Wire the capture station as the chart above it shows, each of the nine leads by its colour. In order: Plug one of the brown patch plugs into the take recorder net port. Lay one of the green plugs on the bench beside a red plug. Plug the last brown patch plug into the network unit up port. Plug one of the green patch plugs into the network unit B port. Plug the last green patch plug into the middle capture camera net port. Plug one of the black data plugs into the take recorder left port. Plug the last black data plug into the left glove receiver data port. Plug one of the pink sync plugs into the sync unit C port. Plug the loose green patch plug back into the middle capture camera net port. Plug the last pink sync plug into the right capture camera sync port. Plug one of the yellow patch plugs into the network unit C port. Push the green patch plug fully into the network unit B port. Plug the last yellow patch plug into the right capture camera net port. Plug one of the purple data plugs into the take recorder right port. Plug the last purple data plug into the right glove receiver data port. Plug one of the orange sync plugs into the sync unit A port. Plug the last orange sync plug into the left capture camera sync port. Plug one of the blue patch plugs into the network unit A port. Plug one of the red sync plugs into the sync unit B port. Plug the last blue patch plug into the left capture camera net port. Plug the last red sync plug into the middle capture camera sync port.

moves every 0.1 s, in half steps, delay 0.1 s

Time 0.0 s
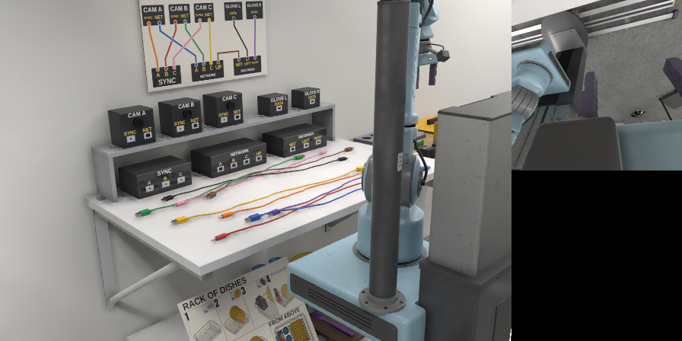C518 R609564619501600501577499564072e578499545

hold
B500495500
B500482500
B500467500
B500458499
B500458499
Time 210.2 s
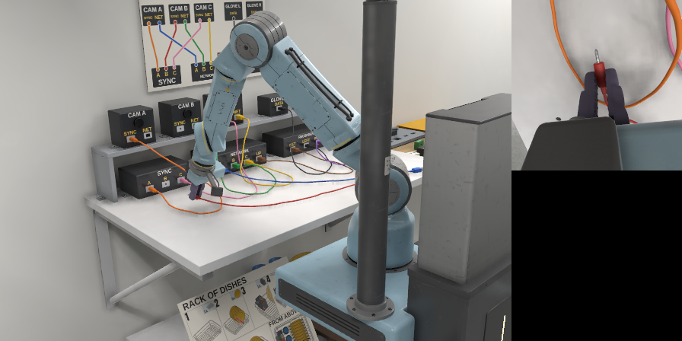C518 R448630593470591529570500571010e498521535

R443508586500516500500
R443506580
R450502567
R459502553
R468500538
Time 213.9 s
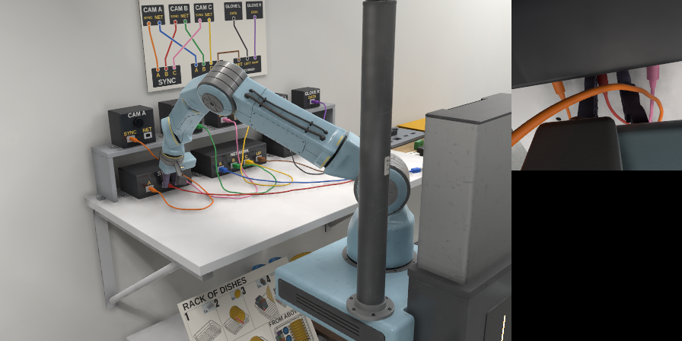C518 R426631624473591532577500564022e478548546

R520440473500510500500e511464455
R532428458500518500500e516454435
R539418452500520500500e524446426
R545416451500522500500
R549416451500524498500
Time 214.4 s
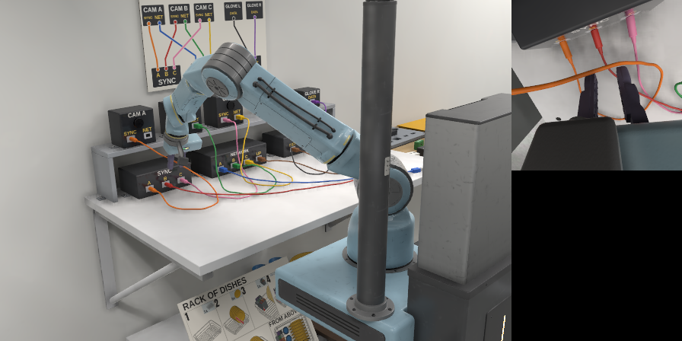C518 R433612615477590536584500554022e482537533

R553418451500524498500
R568426462500526498500
R583440475500530500500
R596462494500530500500e534470462
R605482508498528498500e529476478
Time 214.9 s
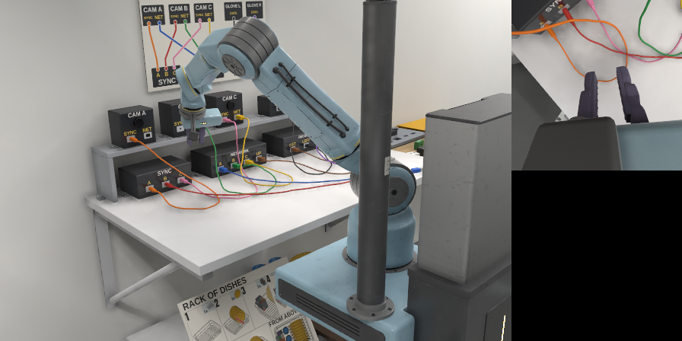C518 R452593605486590541595500531022e493524515

R607500522498528498500e522482499
R608512532500526500500e517484511
R608518536500524500500
R604518536500524498500
R604518534500524498500
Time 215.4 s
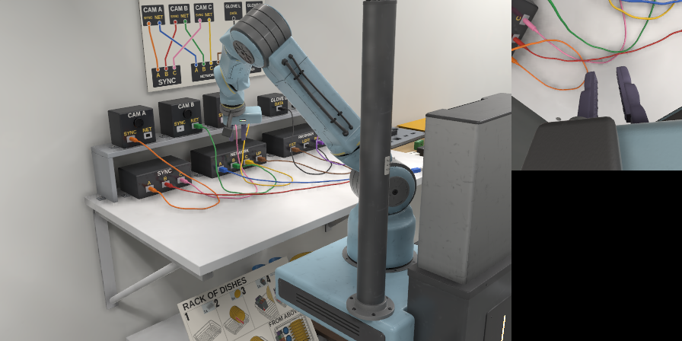C518 R482594612497591542600501507022e499518515

R602518534500524500500
R604518534500524500500
R604518534500524498500
R602516534500522498500e509498546
R604516534500522500500e511500551
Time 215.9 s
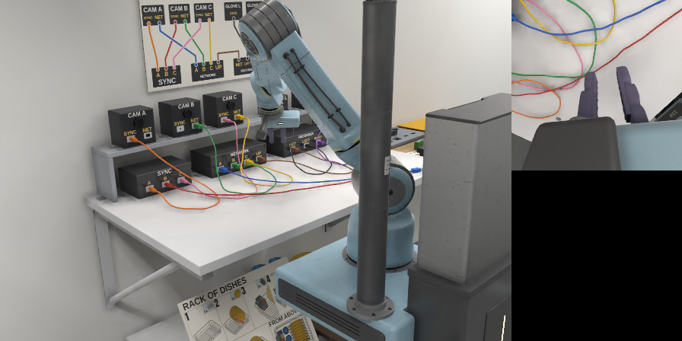C518 R510599621507591542599500484022e503516526

R602518534500524500500
R602518534500524500500
R602518534500524500500
R604518534500524500500
R604518534500524498500
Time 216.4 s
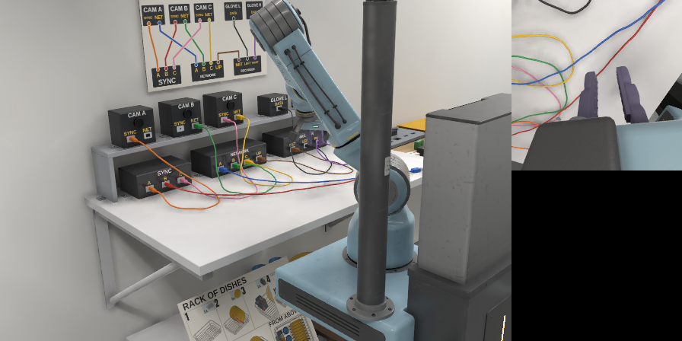C518 R539604630516591539593500463022e508515542

R604518534500522498500
R600516532502522500500
R602516532502524500500
R604518534500524500500e529524576
R602518534500522500500e529530576
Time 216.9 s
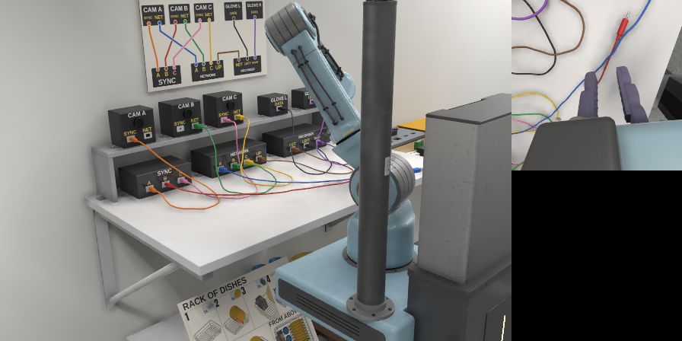C518 R568609639524591535582500443022e517518562

R604516534500524500500e535530576
R604516534500524500500e540532574
R602518534500524500500
R602518532500522500500
R602518532500522498500
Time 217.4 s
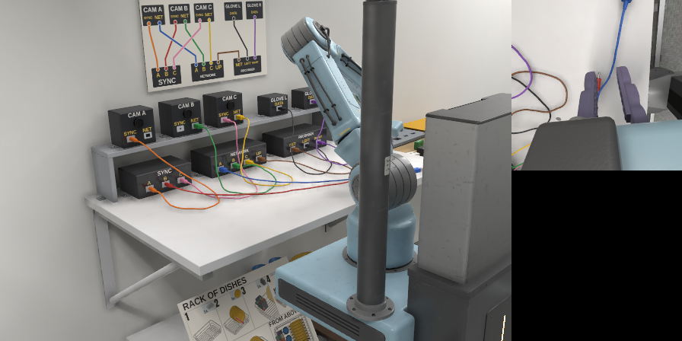C518 R597614648531591528567500426022e527527583

R598524530500524500500
R584540527502522500500
R567552520502518500500
R535550510500512500500
R512542505500508498500e501536524
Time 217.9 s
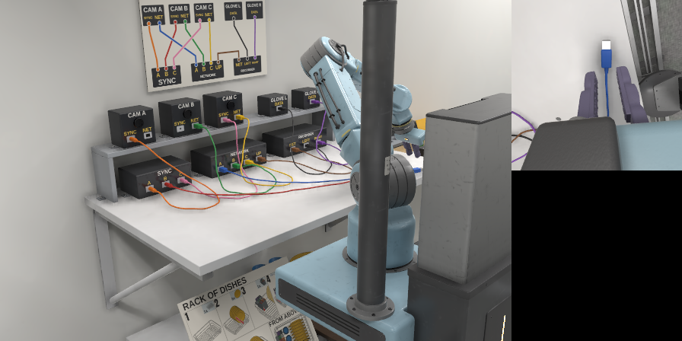C518 R620625654536591522552500414022e541540600

R500520500e493520510
R498506498
hold
hold
R500504502500504500500
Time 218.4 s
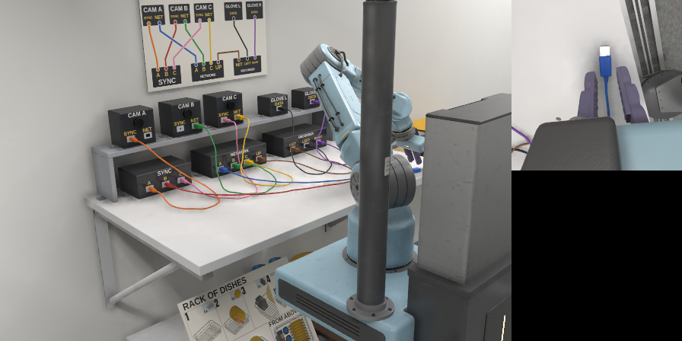C518 R620629654537590521550500413022e541545603

R502508502500510500500
R504514502500514500500
R504516500500516500500
R502520500500512500500
R502524500500508500500
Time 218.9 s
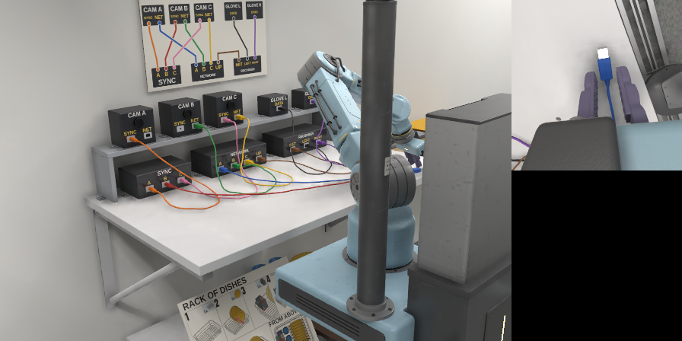C518 R621632655539590517540500408022e539550605

R502522500
R502518500
R500510500
hold
hold
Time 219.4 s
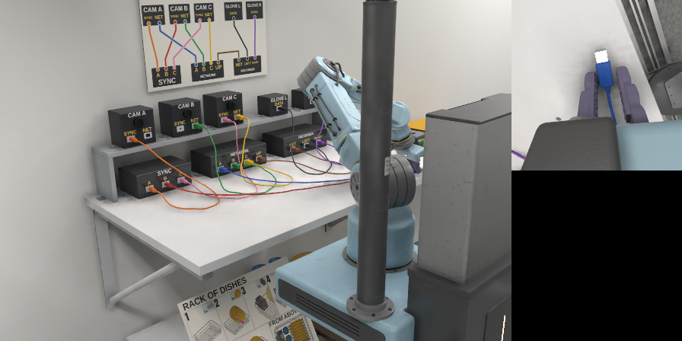C518 R621636655540590516538500407022e539554607

R500500500500500500478
hold
hold
hold
hold
hold
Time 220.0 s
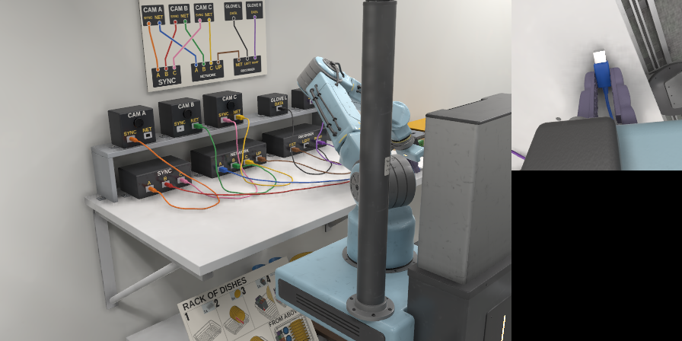C518 R621636655540590516538500407015e539554607

R494492498500498502500
R486478497500496502500
R465462490500488500500
R441454483500480498500
R424450476500474500500
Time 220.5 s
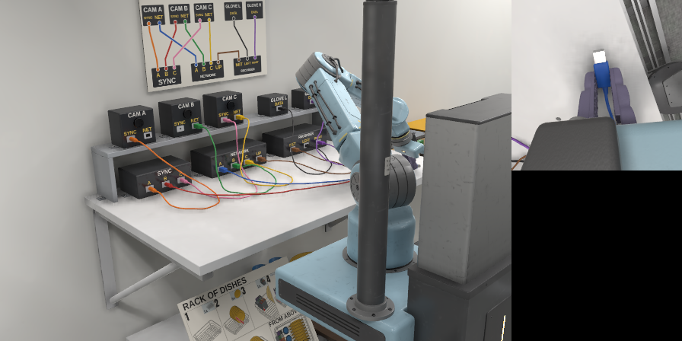C518 R617632654538591518542500409014e537549604

R414450473500472500500e454434433
R408454471500470500500e454440429
R400462472500470500500
R402472470498470500500
R398478470498470500500
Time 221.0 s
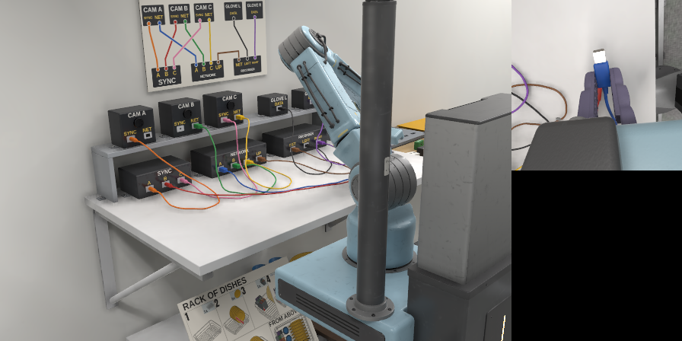C518 R593619647532590528565500424014e525531585

R396482468500470500500
R396482468500470500500
R396482468500470500500
R396484470500470500500
R398484468500470502500
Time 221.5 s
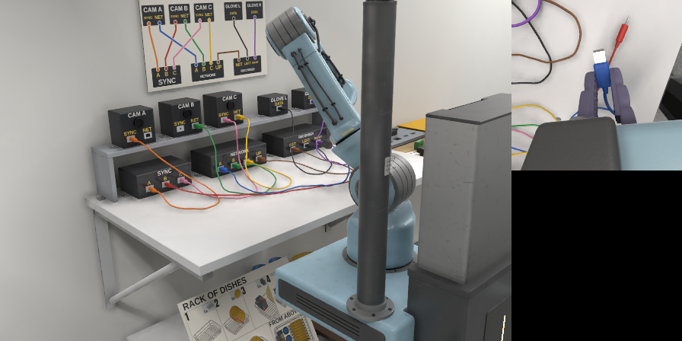C518 R564614639523590536584500446014e517520564

R396482468500470502500e480480431
R398482468500470500500
R396484468498470500500
R396484468498470500500
R396484468500470500500
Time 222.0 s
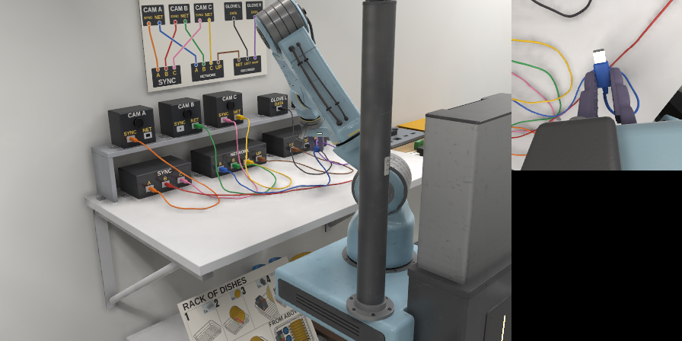C518 R536609630512591541596500472014e511515546

R396484468500470500500
R396482468500470500500
R398484468500470500500e489500455
R398484466500470502500e490500459
R396482466500468502500
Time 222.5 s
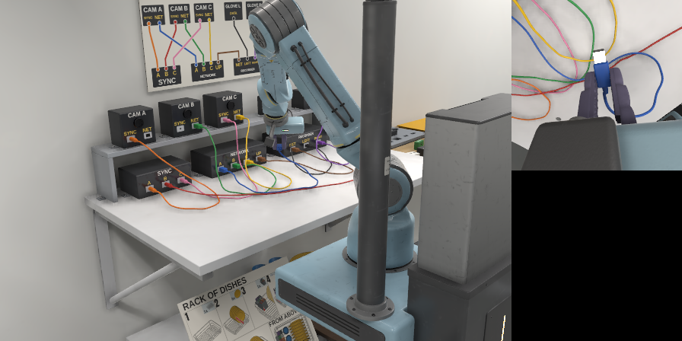C518 R507604622501591542600499500014e508514531

R398484468500470500500
R396484468500470500500
R394484466500470500500
R396482466500470500500
R394482466500470502500
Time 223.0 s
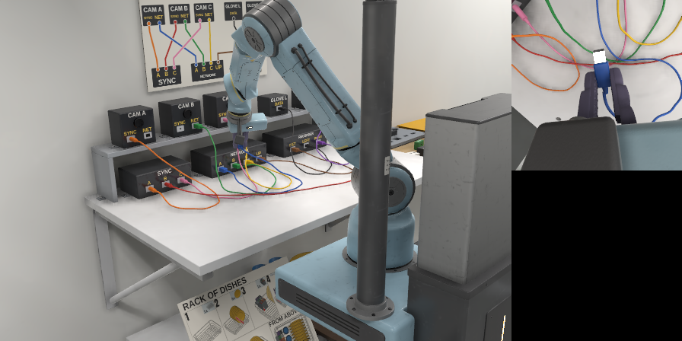C518 R478599613489591541596499528014e505514523

R398484468500470502500e483512491
R396484470500470500500e478518495
R395484480500472500500e470524506
R394486498498476502500
R397492518498480502500
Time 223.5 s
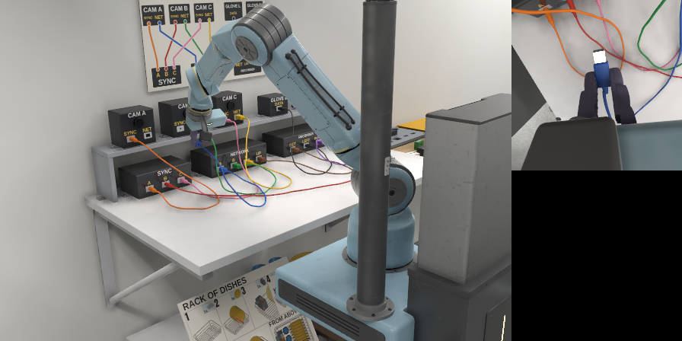C518 R449595605478591536584499554014e499519521

R404496542500484500500
R415498559
R428502568500496502500
R446502561
R463502548
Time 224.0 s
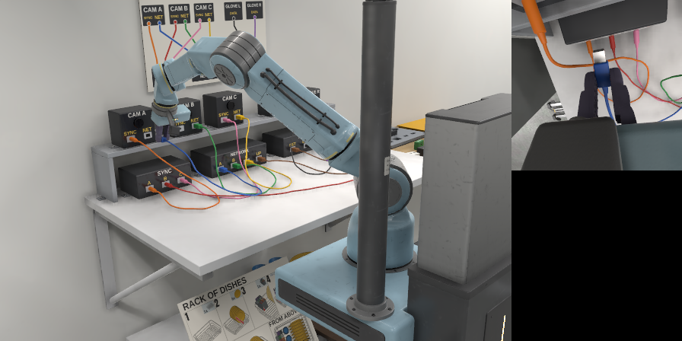C518 R424594616474591532577500564014e486533536

R480502527
hold
hold
hold
hold
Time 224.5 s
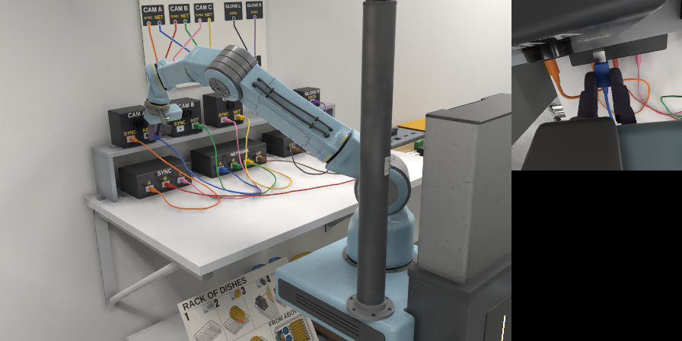C518 R419594623473591532577500564014e483539543

hold
R500498502
R498498504
R496500506
R494500506
R494500506
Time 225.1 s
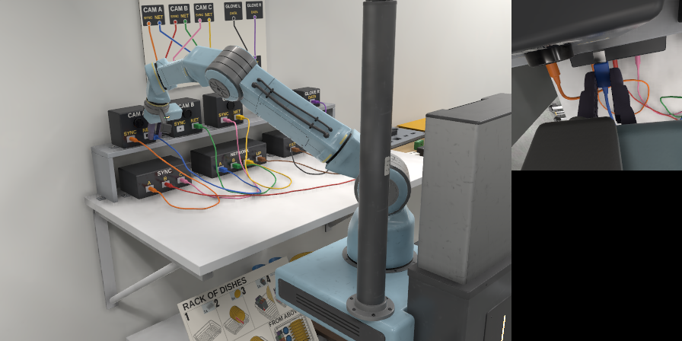C518 R418594624473591532577500564014e483540544

R494500508
R494502508
R494502508
R494498506
R494500508
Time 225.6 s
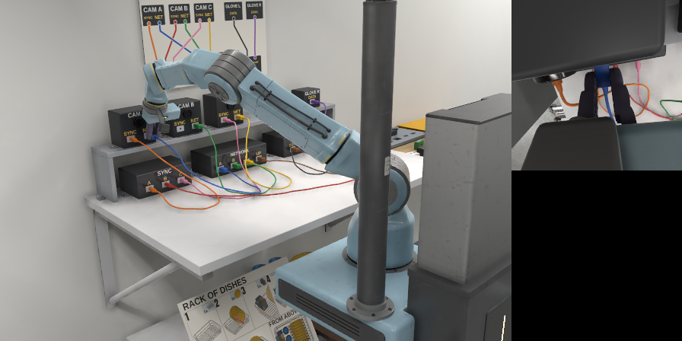C518 R417594626473591532577500564014e482542546

R493500510
R491500511
R493500510
R491500513
R489500515
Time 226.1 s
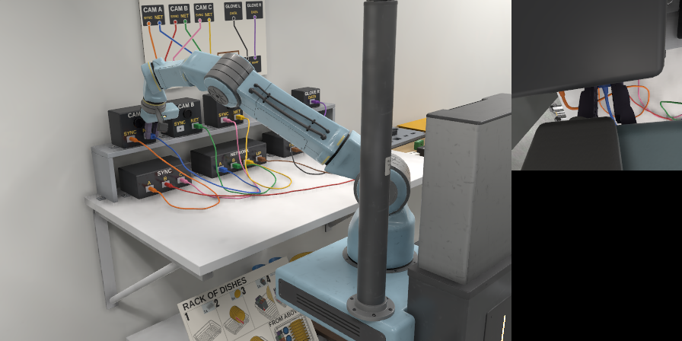C518 R416594627474591532577500564014e482544549

R489500513
R491500513
hold
hold
R494500506
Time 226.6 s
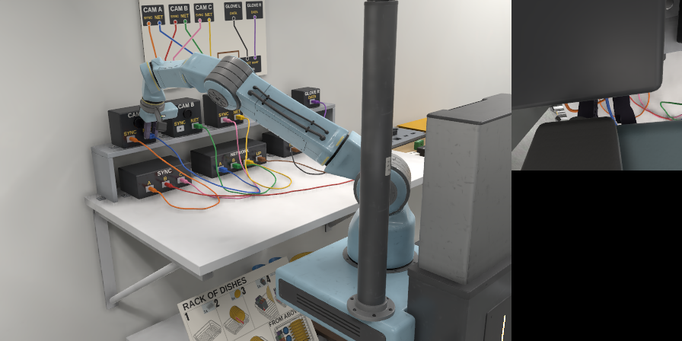C518 R415594628474591531577500564014e481546550

R498500502504498502510e497496486
R500500502502500502507
R500500502502500502500
hold
R502498500
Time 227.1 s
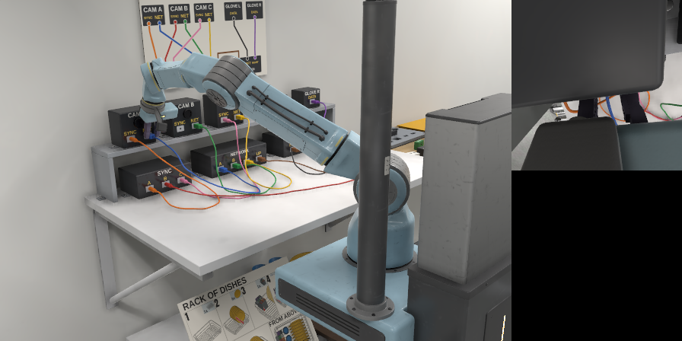C518 R415594628473591532577500564022e481545549

R506482494
R513466483500504500500
R532458462500514500500
R553460445500524500500
R577466443500530500500
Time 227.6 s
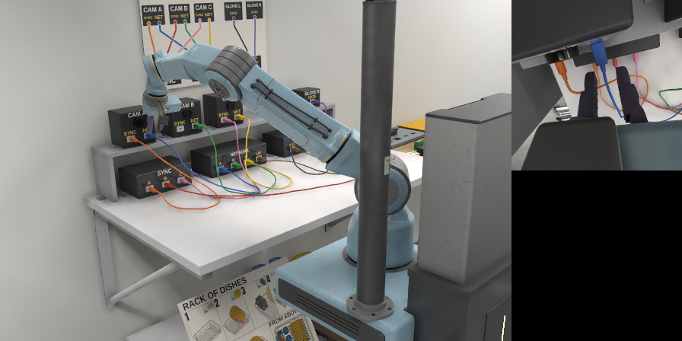C518 R420587622475591534581500558022e483539543

R594476456500534498496
R603492480500536498500e528460436
R608506500500536498500e523472455
R609516516500534498500e521478475
R608522524500532498500e517484489
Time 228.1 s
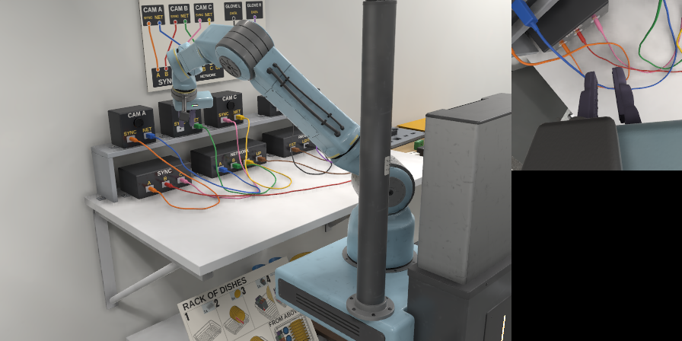C518 R446584615487590541595500530018e491526524

R606522526500530500500e514488497
R606522526500530500500
R608524528500532498500
R608524530500532498500
R606522528500530500500
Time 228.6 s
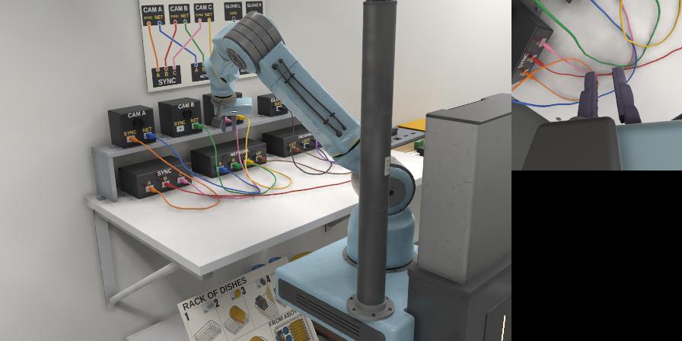C518 R476590622500590543600500501018e495522524

R608522526500530500500
R608524526500532500500e498506526
R602526526500532498500
R604526526500532498500
R606526526500530500500
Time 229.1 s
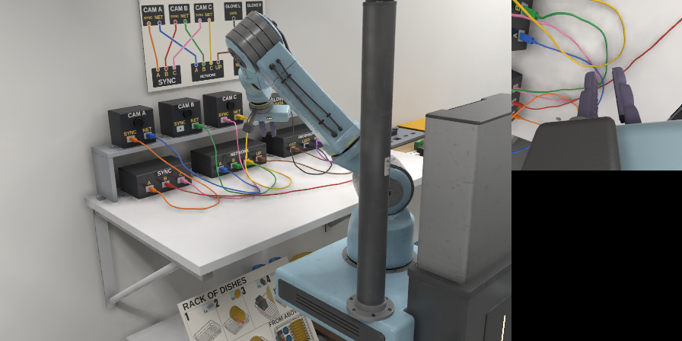C518 R505597629512590541596500471018e496522530

R605526522500530500500
R607528522500532500500
R603528522500532500500
R605528522500532498500e500522564
R603530522500532500500
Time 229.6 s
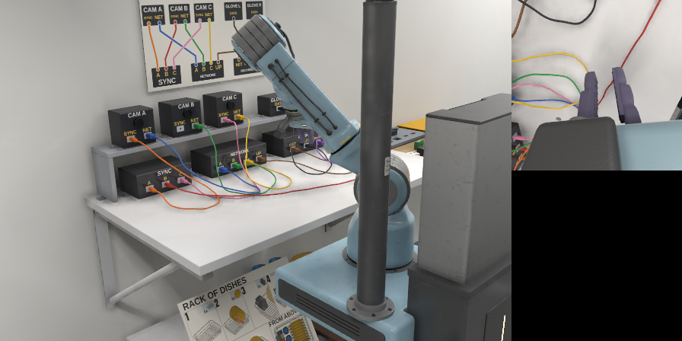C518 R535604635523591535583500445018e498524545

R603532520500534500500
R605530520500534500500
R603532520500532500500
R601534518500532500500
R597538516500532498500
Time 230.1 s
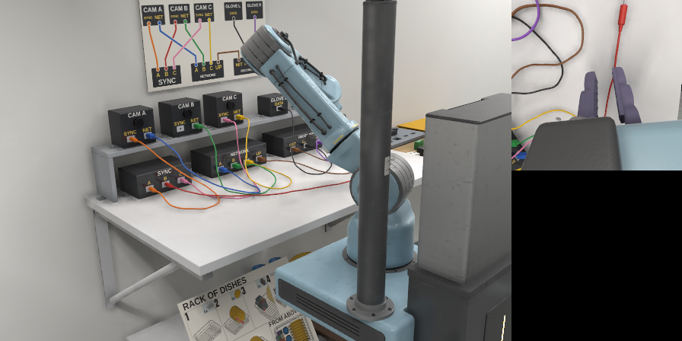C518 R561612640532591527564500423018e503530565

R581548515500530500500
R559558511500524500500e514552565
R534554506500516500500
R510542501500510500500
R502522500
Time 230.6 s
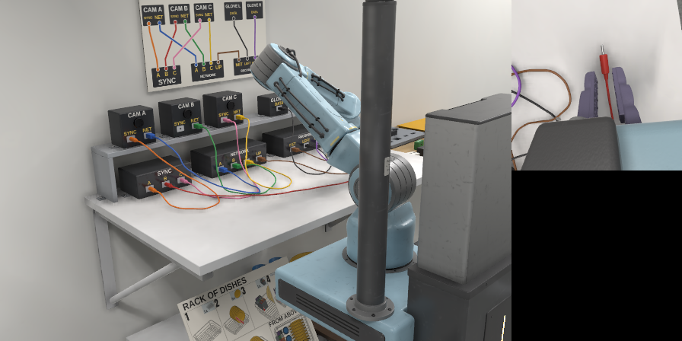C518 R580627643538591518543500410018e508542583

hold
hold
hold
R502510500500502500500
R504522500500506500500
R502528502
